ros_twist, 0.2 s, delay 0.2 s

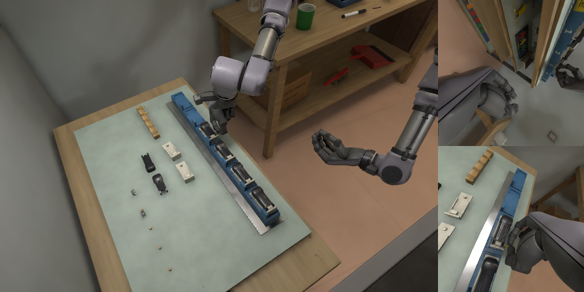R 211 -341 68, 35 24 -91, -69 -58 -42, 0, tips 15 38 108, 21 53 110, 5 45 63, -12 43 56, -28 40 51. L 100 -60 41, -45 -80 40, -11 50 86, 10, tips 15 -34 124, 22 -59 125, 5 -59 125, -12 -60 122, -31 -61 110. Base. Camera 716 -111 707, -56 -27 -78, -37 93 -5

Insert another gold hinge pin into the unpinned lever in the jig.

right_twist: {linear: {x: 0.000, y: 0.000, z: 0.000}, angular: {x: 0.00, y: 0.00, z: 0.00}}
right_gripper: {position: 0.000}
right_thumb: {thumb_x: -0.001, thumb_y: -0.007, thumb_z: 0.004}
right_index: {index_x: 0.002, index_y: 0.006, index_z: 0.005}
right_middle: {middle_x: 0.000, middle_y: 0.000, middle_z: 0.000}
right_ring: {ring_x: 0.000, ring_y: 0.000, ring_z: 0.000}
right_little: {little_x: 0.000, little_y: 0.000, little_z: 0.000}
left_twist: {linear: {x: 0.000, y: 0.000, z: 0.000}, angular: {x: 0.00, y: 0.00, z: 0.00}}
left_gripper: {position: 0.010}
left_thumb: {thumb_x: 0.000, thumb_y: 0.000, thumb_z: 0.000}
left_index: {index_x: 0.000, index_y: 0.000, index_z: 0.000}
left_middle: {middle_x: 0.000, middle_y: 0.000, middle_z: 0.000}
left_ring: {ring_x: 0.000, ring_y: 0.000, ring_z: 0.000}
left_little: {little_x: 0.000, little_y: 0.000, little_z: 0.000}
cmd_vel: {linear: {x: 0.000, y: 0.000}, angular: {z: 0.00}}
